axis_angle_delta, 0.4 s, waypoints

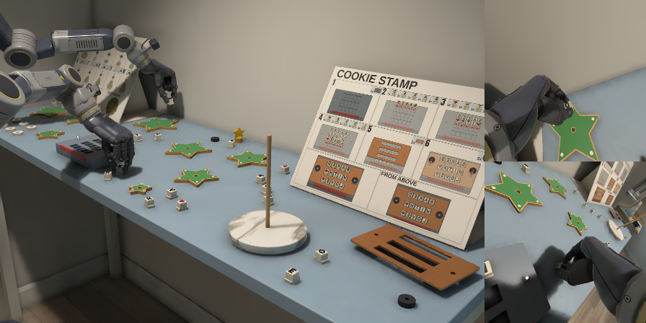R 472 -89 21, 0 1 -100, 90 -44 0, 3, tips 15 35 125, 15 62 125, 7 44 73, -10 41 65, -21 39 59. L 665 320 88, 14 -22 -97, -82 -57 1, 3, tips 16 -34 124, 16 -60 125, 6 -45 63, -10 -43 56, -22 -42 51. Base. Camera 418 -1335 473, 27 90 -34, 96 -29 0

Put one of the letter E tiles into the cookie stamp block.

right position: 0.0 0.0 2.9; rotation: -0.96 0.13 -0.24 0.4; gripper: 0.0; thumb: 0.2 1.7 -0.6; index: 0.3 -1.7 -0.6; middle: 0.0 0.0 -0.5; ring: 0.0 0.0 -0.4; little: 0.1 0.1 -0.4
left position: 0.0 0.0 0.0; gripper: 0.0; thumb: 0.2 -1.6 -0.5; index: 0.2 1.6 -0.6; middle: 0.0 0.0 0.0; ring: 0.0 0.1 0.0; little: 0.1 0.2 0.1
base: 0.0 0.0 0.0
